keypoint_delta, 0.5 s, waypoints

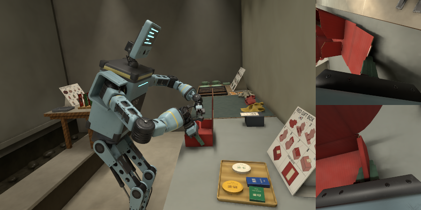R 202 518 1194, 50 87 -5, -23 7 -97, 9. L 264 527 1580, -7 73 -68, 7 69 72, 0. Base. Camera 546, -2 22 98, 99 11 0

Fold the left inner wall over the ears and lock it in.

R502506513494503475498498492 L501439455493540541472454459 B500500500
